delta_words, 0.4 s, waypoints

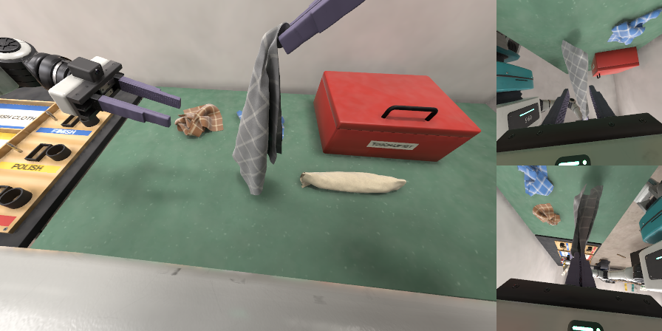R 57 91 276, -76 64 9, -12 0 -99, 2. L -163 226 302, 95 30 -11, 11 0 99, 50. Base. Head 6 54. Camera 1270, 0 81 58, 100 0 0

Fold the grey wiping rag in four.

R right 1 up 3 away 1 cw 2 tipright 1 close 2 L right 1 down 1 near 1 tipaway 0 B500500500
